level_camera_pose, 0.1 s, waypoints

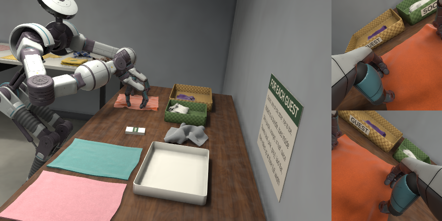R -124 582 1717, 0 100 0, 100 0 1, 50, tips 21 23 153, 30 93 154, 6 93 154. L -125 582 1935, 0 100 0, -100 0 -2, 50, tips 21 -23 153, 30 -93 154, 6 -93 154. Base. Camera 1402, 3 33 94, 100 -9 0
R469646679500600500600500501050t500500500i500500500m500500500 L469646734500600500400500498050t500500500i500500500m500500500 B500500500

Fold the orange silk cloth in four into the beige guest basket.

R469647679499600500600501501045t500503500i500495501m500496501 L469646734499600500400499498046t500497500i500503500m500503500
